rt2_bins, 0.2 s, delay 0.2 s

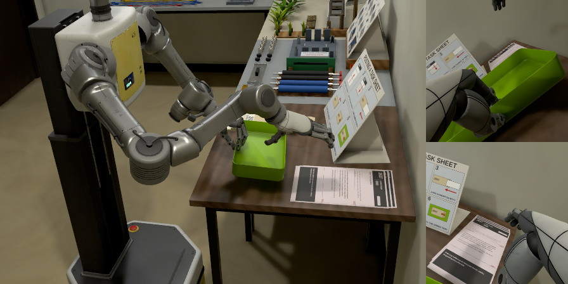R 694 -139 204, -4 34 -94, 99 11 0, 104, tips 6 -39 115, 25 142 112, 7 143 112, -12 143 108. L 462 29 81, 18 0 -98, -98 -3 -18, 0, tips 17 -44 133, 25 -57 136, 7 -56 135, -12 -56 131. Base. Camera 835 -1506 1000, -25 83 -49, 97 24 -7

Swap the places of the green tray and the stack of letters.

0 128 128 128 128 128 128 0 128 128 128 128 128 128 128 128 128 128 128 128 131 136 135 128 118 127 255 128 128 128 128 128 128 128 128 128 128 128 128 128 128 128
